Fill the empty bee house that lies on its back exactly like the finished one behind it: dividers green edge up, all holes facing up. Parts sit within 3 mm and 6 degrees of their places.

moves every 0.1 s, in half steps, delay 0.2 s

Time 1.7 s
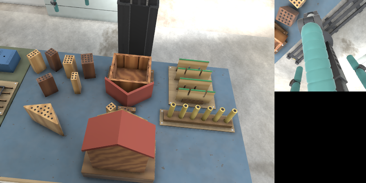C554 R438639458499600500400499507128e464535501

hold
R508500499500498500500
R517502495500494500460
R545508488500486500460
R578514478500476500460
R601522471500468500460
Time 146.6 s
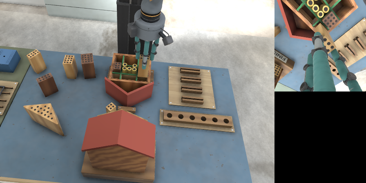C554 R516658399500600500508500600049e507550446

R500548500
R500554500
R498558501
R498560501
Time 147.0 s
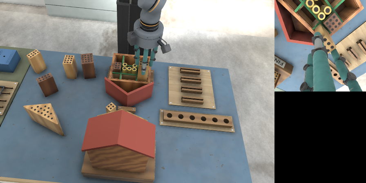C554 R516668399500600500508500600049e507554442

R500556500
R500548500
R500538500
R500524500
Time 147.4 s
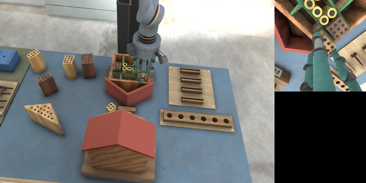C554 R516681399500600500508500600049e509561436

R500512500500500500510
R500506500500500500500
R500504500
hold
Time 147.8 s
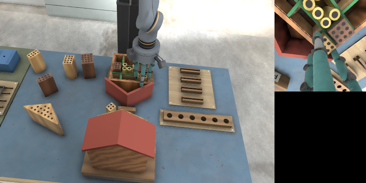C554 R516686399500600500508500600051e509565433

hold
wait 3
R500484500
R498468496500498500500
R488466486500490500500
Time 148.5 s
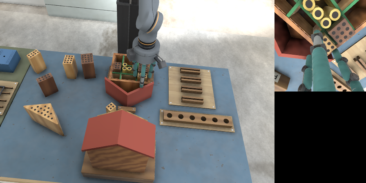C554 R516687399500600500508500600059e509565433

R473474468497478499494
R453490440497460497500
R435502417497444497500
R424508406494436496500
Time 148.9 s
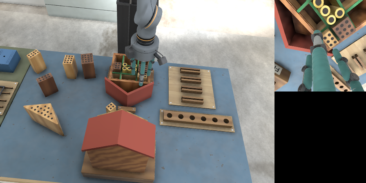C554 R514680396500600499499501600059e506562435

R424510402492434497500
R427508405490438498500
R432506411488442498500
R451504434491456499500
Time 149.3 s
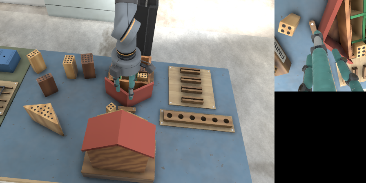C554 R498681376504600497455504589054e495574427

R473502461494476500500
R490500482494490502500
hold
R499500498498500501500
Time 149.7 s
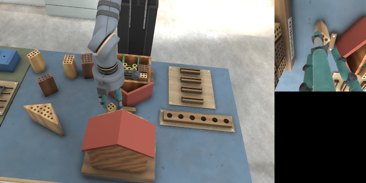C554 R487682362506600495429508570053e489589422

hold
hold
hold
hold
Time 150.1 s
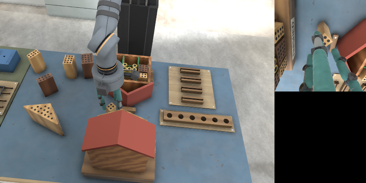C554 R487682361506600493428509568053e489589422

hold
R501500497
hold
hold
hold
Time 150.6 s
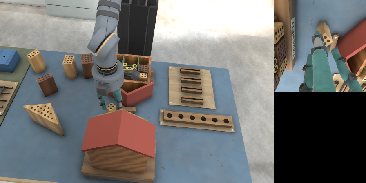C554 R487682361506600493428509568053e489589422

R501506502
R501514502502500499500
R500522500
R500528500
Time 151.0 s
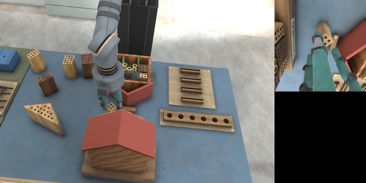C554 R487682361506600493428509568053e489590421

R501524502
R500516500500500500475
R500510500
hold
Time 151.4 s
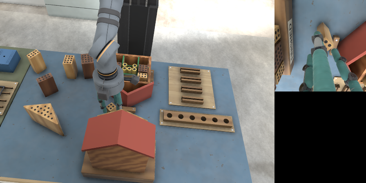C554 R487688361506600494428508569053e489594421

hold
R500500500
hold
hold
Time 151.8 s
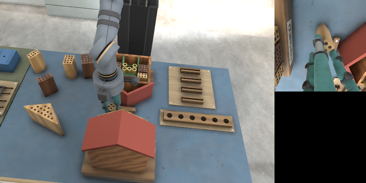C554 R487689361506600494428508569039e489595420

hold
hold
R499498498
R499486498
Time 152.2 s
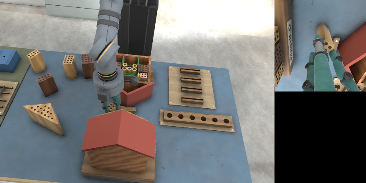C554 R487689361506600494428508569038e489595420

R500468500
R500438506500502500500
R501412517500510500500
R501400545500528500500e490396543
